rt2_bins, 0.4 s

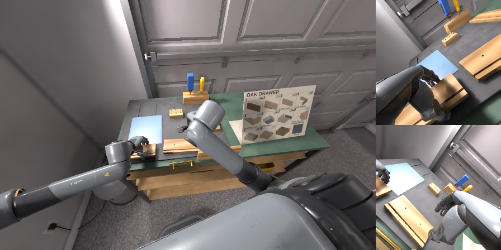R 455 -169 189, 1 -3 -100, 100 -9 1, 43, tips 17 17 123, 26 76 125, 6 77 125, -15 77 121. L 525 82 41, 2 -7 -100, -97 25 -3, 66, tips 17 -6 124, 27 -89 125, 6 -89 125, -16 -88 121. Base. Camera 124 -25 634, 62 -22 -75, -33 -94 0

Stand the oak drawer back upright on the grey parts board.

0 187 116 133 140 121 199 138 128 128 128 128 128 128 128 128 128 128 128 128 137 119 162 131 136 80 117 128 128 128 128 128 128 128 128 128 128 128 128 128 128 128
